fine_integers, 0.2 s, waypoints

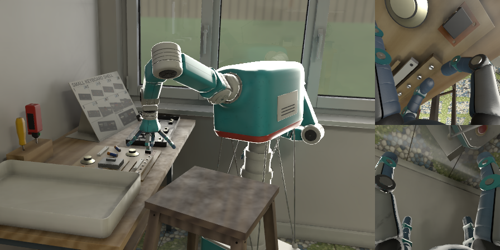R 152 -253 553, -2 2 -100, 99 13 -2, 126, tips 0 -73 123, 72 0 123, 0 72 123, -72 0 123. L 249 440 784, 0 -1 -100, 53 -85 1, 19, tips 0 16 111, 92 0 112, 0 -16 111, -96 0 108. Base. Camera -731 1392 1291, 61 -74 -29, -76 -64 3
15180,-25260,55297,-20470,-23394,-44,12610,0,-7257,12321,7238,0,12328,0,7237,12328,-7240,0,12327,24893,43998,78370,30086,8536,-49,1864,0,1583,11063,9225,0,11200,0,-1621,11087,-9586,0,10844,0,0,0

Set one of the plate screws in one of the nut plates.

15220,-25259,55287,-20464,-23386,-31,12610,0,-7253,12323,7235,0,12329,0,7235,12329,-7235,0,12329,24220,45103,78308,30181,8467,-106,1866,0,1568,11036,9591,0,10841,0,-1632,11082,-9593,0,10836,3,2,-2
